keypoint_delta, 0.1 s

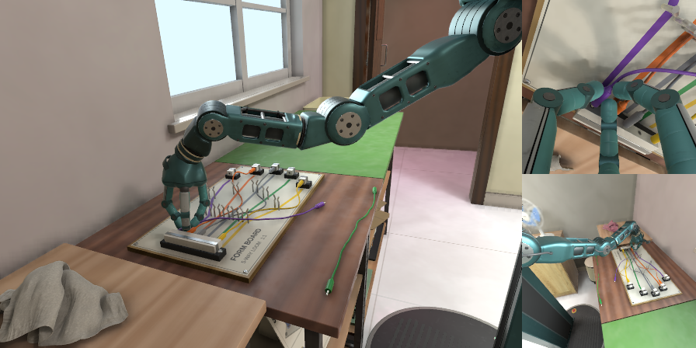R -190 359 636, -9 99 -13, 94 4 -33, 12, tips 0 -16 152, 12 7 152, -11 6 152. Base. Camera 400, -2 37 93, 100 7 0

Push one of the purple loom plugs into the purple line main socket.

R500502500491500504509501496t500498501i504502500m493504501
